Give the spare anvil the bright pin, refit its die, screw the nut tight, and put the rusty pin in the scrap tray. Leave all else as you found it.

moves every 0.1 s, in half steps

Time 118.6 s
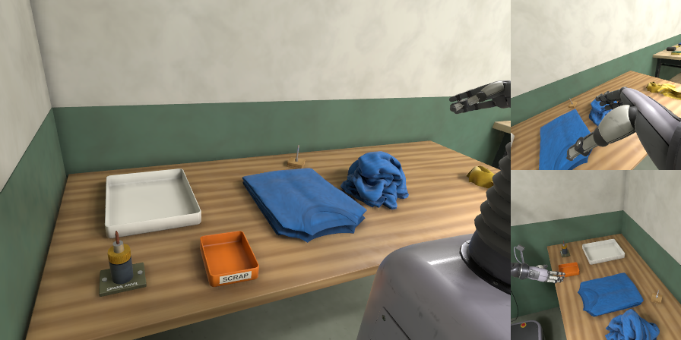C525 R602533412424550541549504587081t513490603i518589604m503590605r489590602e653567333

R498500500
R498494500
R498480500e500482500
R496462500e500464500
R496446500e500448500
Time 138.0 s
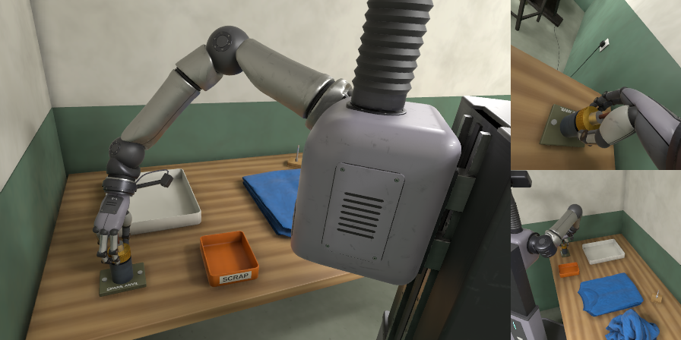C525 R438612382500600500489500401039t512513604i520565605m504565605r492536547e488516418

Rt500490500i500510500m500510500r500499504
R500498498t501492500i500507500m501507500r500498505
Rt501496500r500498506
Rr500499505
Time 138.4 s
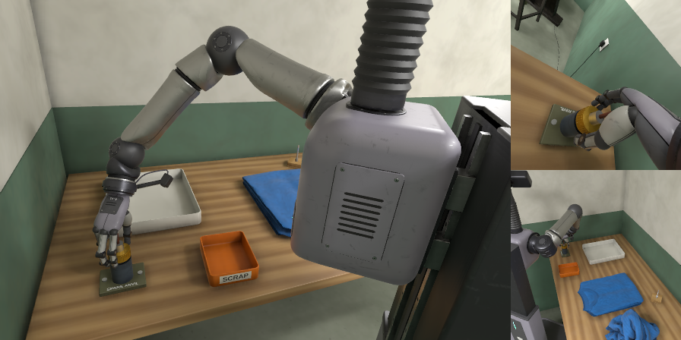C525 R437612382500600500488500401055t512505604i520573605m505573605r492534551e488516418

hold
Rr500500502
hold
hold
R500498498500548500500
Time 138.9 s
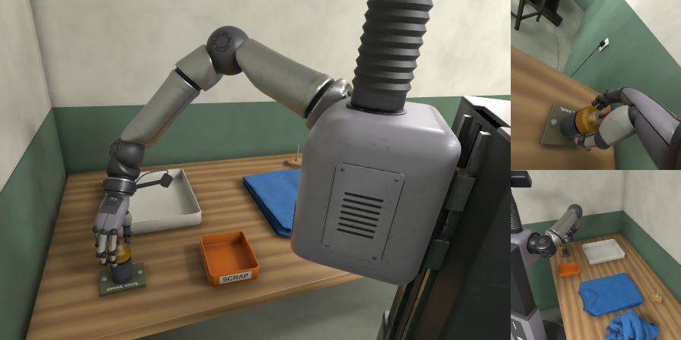C525 R437612382500600500488500401055t513506604i520573605m505573605r492533555e488516418

R500498496500594500500
R502498498500628500500
R504498498500634500500
R502498500502636500500
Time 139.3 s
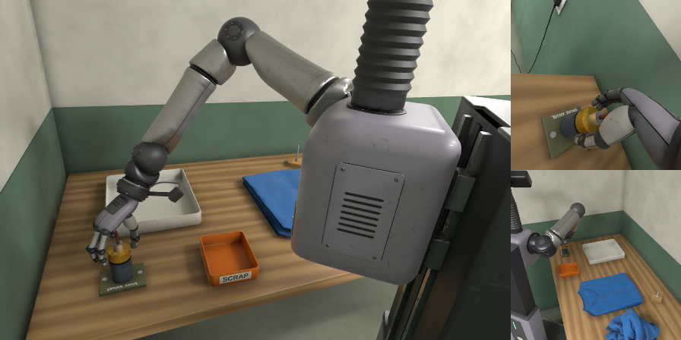C525 R437612382500600499429500429055t513506604i520573605m505573605r492533555e493512424

R500498502502634500500e508522525
R500500502502634500500
R502500502502636500500
R500498500502636500500e455528453
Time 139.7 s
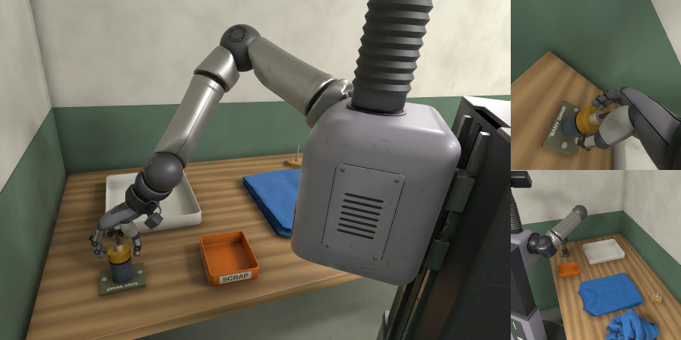C525 R437612382501600499400501506055t513506604i520573605m505573605r492533555e492515425

R500498498504636500500
R500498498504634500500
R502498500502634500500
R502498500502636500500
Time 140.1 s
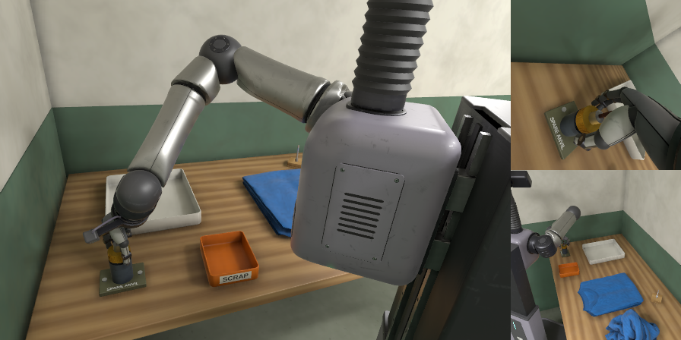C525 R437612382500600499438501579055t513506604i520573605m505573605r492533555e484521414

R500498498502636500500
R500500498502636500500
R502500496502634500500
R502500498500634500500
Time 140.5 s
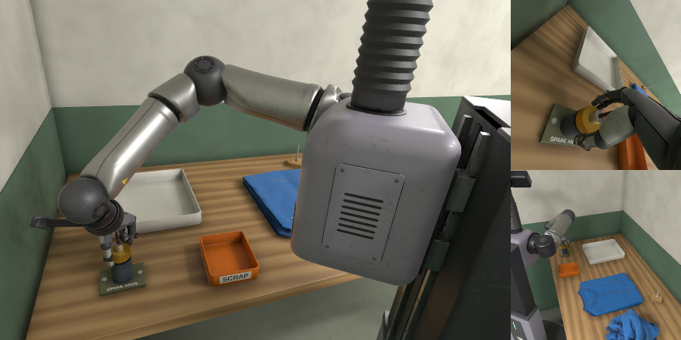C525 R437612382500600500518500598055t513506604i520573605m505573605r492533555e478530404

R502498498500634500500
R502498500500634500500
R502498500500634500500
R502500500500634500500
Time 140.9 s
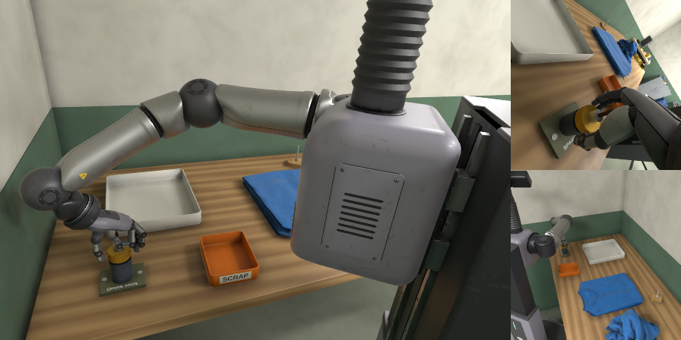C525 R437612382500600500585500552055t513506604i520573605m505573605r492533555e477539401

R502500500500636500500
R502500500502636500500
R500498500502636500500
R500498500500634500500
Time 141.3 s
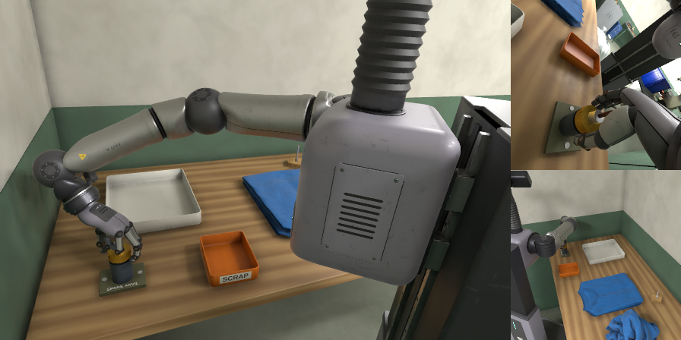C525 R437612382500600500595500470055t513506604i520573605m505573605r492533555e479544409

R502498500500634500500
R502496500500636500500
R502496498500636500500
R502496498500636500500
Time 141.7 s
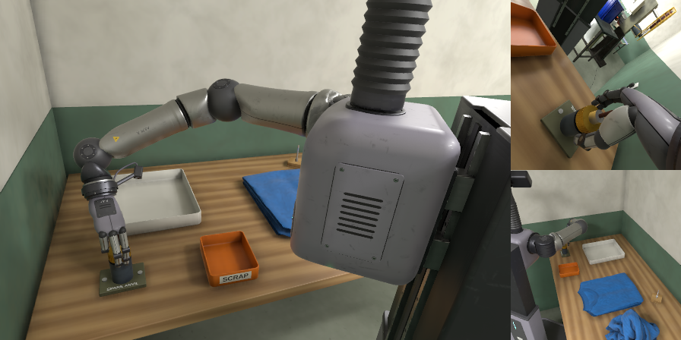C525 R437612382500600501541501409055t513506604i520573605m505573605r492533555e488541427

R502498498500636502500
R502498496500636502500
R502498494498628502500t500504500i500496500m500496500
R502496496496588502500t500512500i500488500m500488500
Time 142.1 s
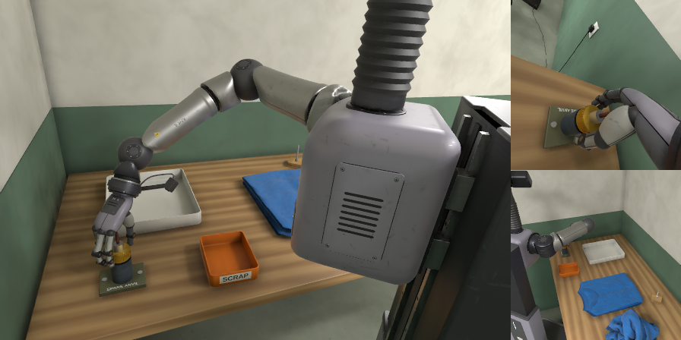C525 R437612382500600501460502408053t513506605i520572605m505572605r492533555e498530437

R500496496498544502500t500501500i500498500m500497500
Rt500511499i500495500m500495499r500500499
R500500500500502500500t502523495i499489498m500490497r500500498
Rt503536488i499481496m499482494r500500497
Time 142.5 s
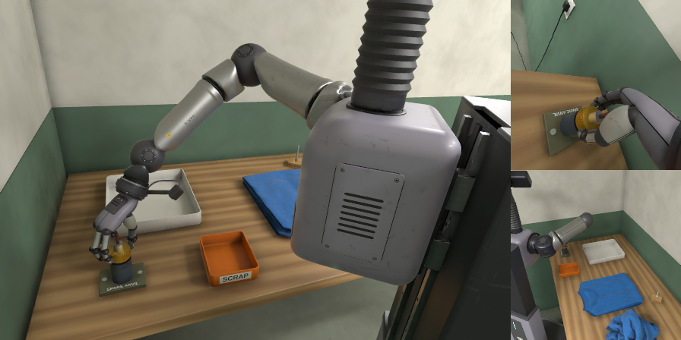C525 R437612382500600500443500418036t513516604i520564605m505564605r492534554e498524436

Rt503535487i499482496
R500498496i498481495m500482494r500500498
Rt503531489i498483496m500483495r500500498
Rt503527491i498485496m500486496r500500498
Rt502523493i498488497m500489497r500500498
Rt502518496i498490499m501491498r500500498
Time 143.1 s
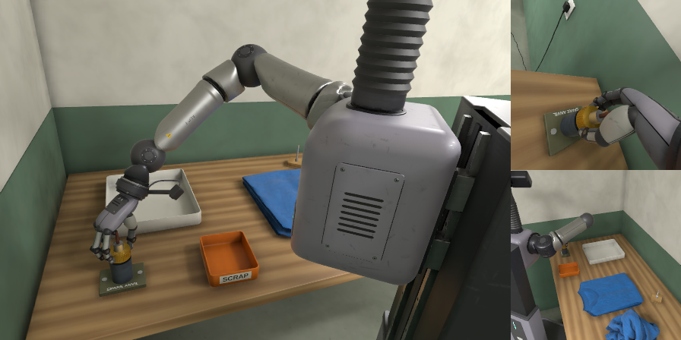C525 R437612382500600500443500418034t512516604i520563605m504563605r492534550e498525436

Rt502515497i499492499m501493499r500501498
Rt502514498i499493499m501494499
R500498496500496500500t501511498i499494499m500495499r500501499
R500498496500478500500t501511498i499495499r500501499
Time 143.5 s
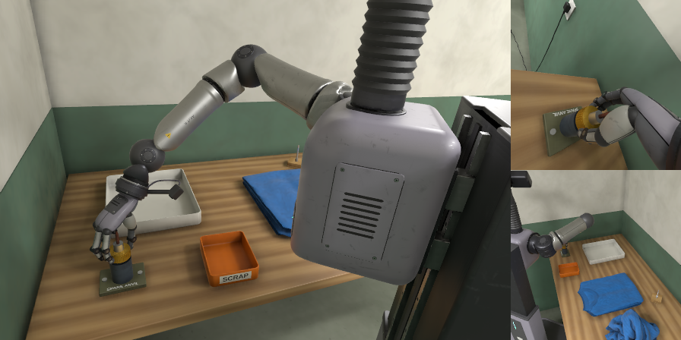C525 R437612382500600500445500417036t513515605i520563605m505563605r492535548e498525436

R502498498500452500500t501513498i499494499
R500500498500416500500t501517497i499493499m500493498r500501499
R500500498500386500500t501519496i499491499m500492498
R500498498500366500500i499491498
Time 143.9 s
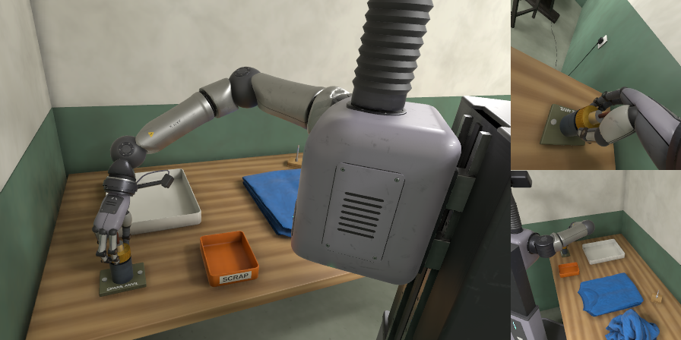C525 R437612382500600501495501400035t514516605i520563606m505563605r492536547e497537437

R502498496500360500500
R502498496500358500500t500517496
R502498496500358500500
R502498496500358498500
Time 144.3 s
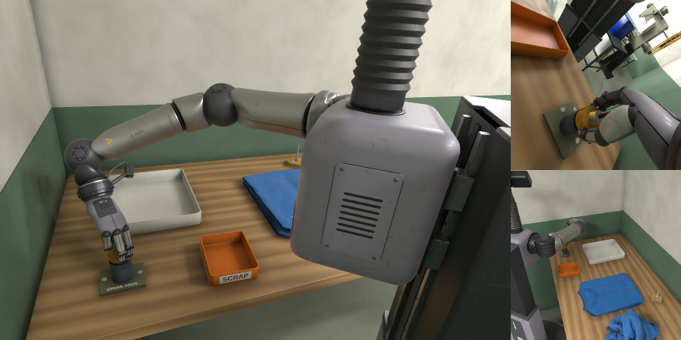C525 R437612382499600499574500432035t514516605i520563605m504563605r492536547e485544422

R502498496502358498500
R502498496502358500500
R502498496502358500500t499519496m501493498
R502498498502358500500
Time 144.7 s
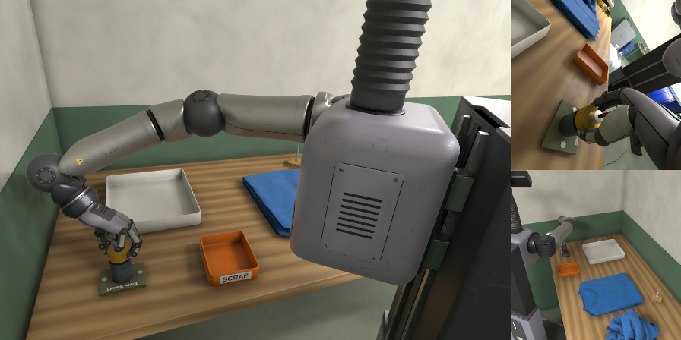C525 R437612382500600499599500513035t514515605i520563605m505562605r492536547e478544405

R500498498502358500500
R500498498502358502500
R500498498502358502500
R502498498502358502500
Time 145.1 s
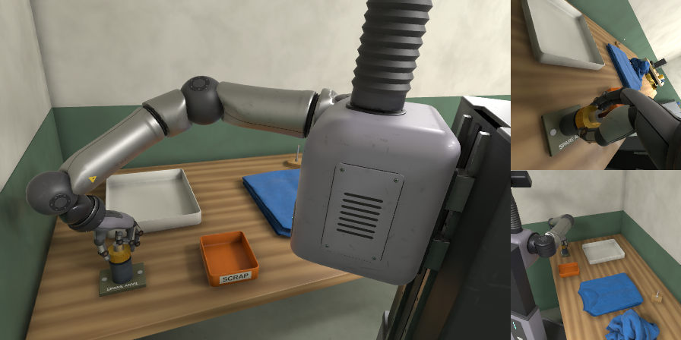C525 R437612382500600499554501584035t514516605i520563605m505563605r492536547e477537403

R502498498502358500500
R502498498502358500500
R502498500500358500500t498517496m500491498
R502498500500358500500
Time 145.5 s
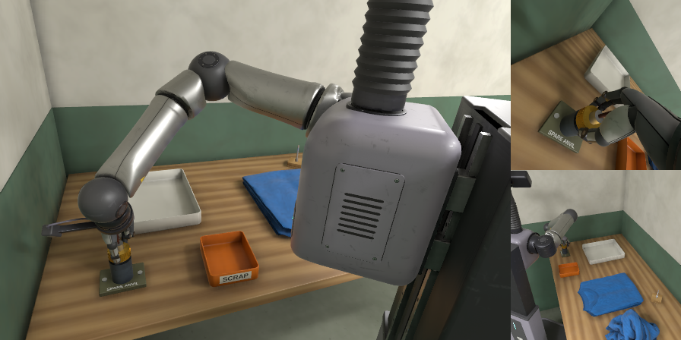C525 R437612382500600500469500595035t512516605i520563605m505564605r492536547e480527409

R502498500500360500500
R502498500500360500500
R502498498500360500500
R502498500500360500500t501518496
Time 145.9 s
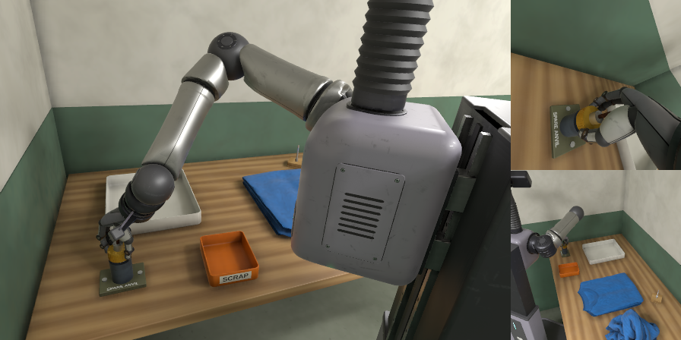C525 R437611382500600500407500537035t511516604i520563605m505564605r492536547e488519420

R502500500500360500500
R500500500500360500500
R500500498500360500500
R500498498500360500500
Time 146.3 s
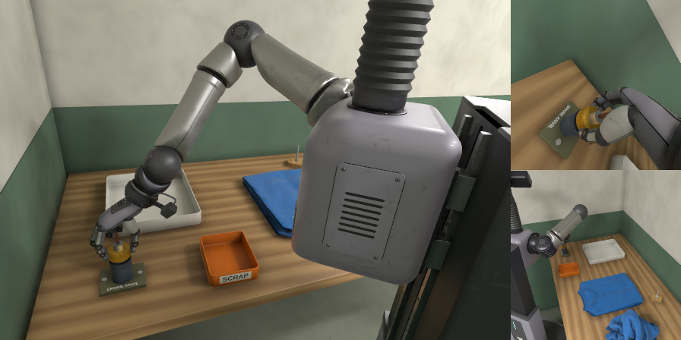C525 R437611382500600500412500453035t512516604i520563605m505563605r492536547e495513427

R500498498500360500500
R498498498500360500500e463508449
R500500498500368498500
R500498498500408498500
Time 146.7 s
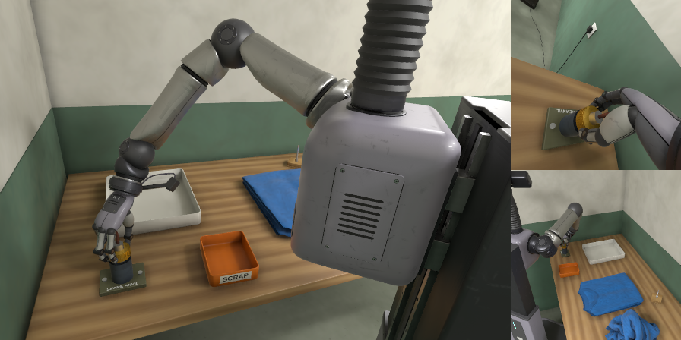C525 R437611382499600500477500403035t512516605i520563605m505563605r492536547e490513419

R500500498500454498500t501514497i498494499m501494498
Rt500505500i499498500m500498500
Rt500499500i500501500m500501500
Rt500498500i501502500m500502500
Rt500497500i500503500m500503500
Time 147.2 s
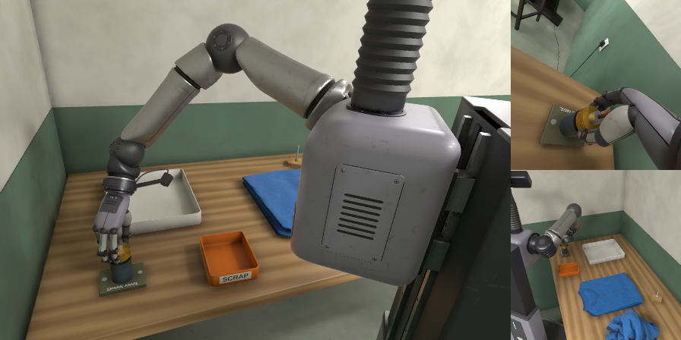C525 R437611382500600500488500401039t512514605i520565605m505565605r492536547e488515417

Rt500496500i500504500m500504500
Rt500492500i500507500m500507500r500499504
Rt500494500r500498505
Rr500498506
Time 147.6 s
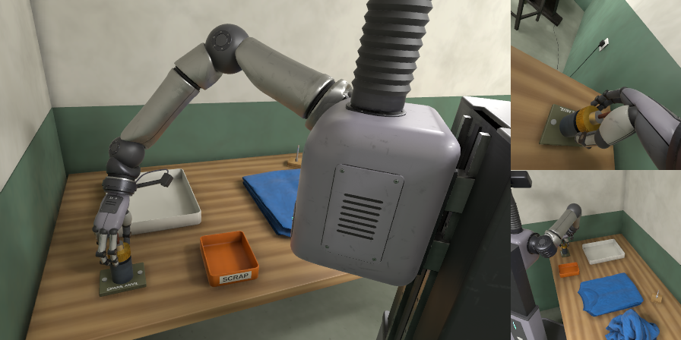C525 R437612382500600500488500401052t512507605i520571605m505571605r492535550e488515417

Rr500499505
hold
hold
R500498498500546500500r500500501
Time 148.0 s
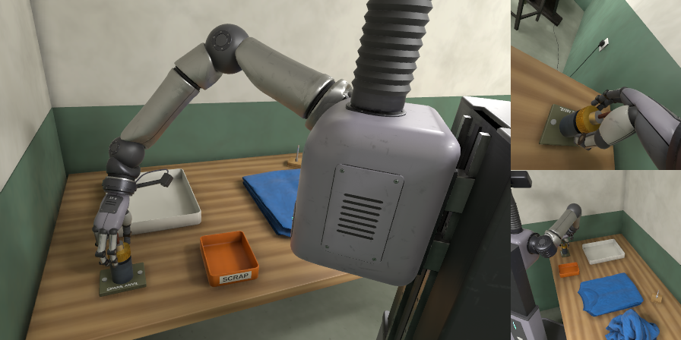C525 R437612382500600500488500401054t512506605i520572605m505572605r492534555e488515417

R500498498500592500500
R502496498500624500500
R504496498500630500500
R502498498502632500500e528514552
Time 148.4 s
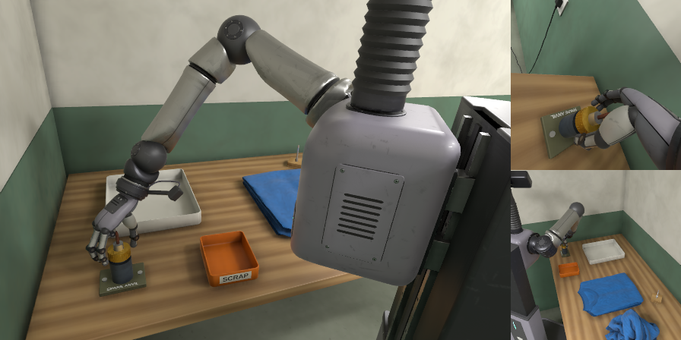C525 R437611382500600499430500428054t512506605i520572605m505573605r492534555e493511423

R502500500502632500500
R502500502502632500500
R502498502502632500500
R500498502502632502500
